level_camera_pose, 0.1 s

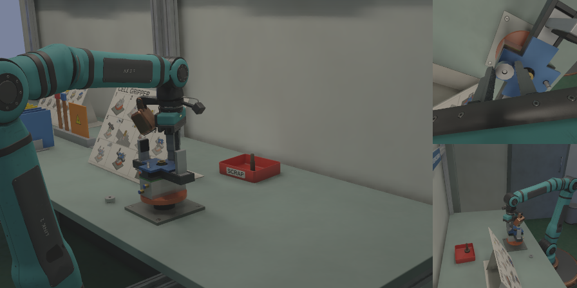R -131 432 1504, 0 100 0, -23 0 -97, 34. Camera 584, -1 26 96, 100 4 0
R467608626500600500477500403034

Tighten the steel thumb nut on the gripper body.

R467608626500600500533500406034
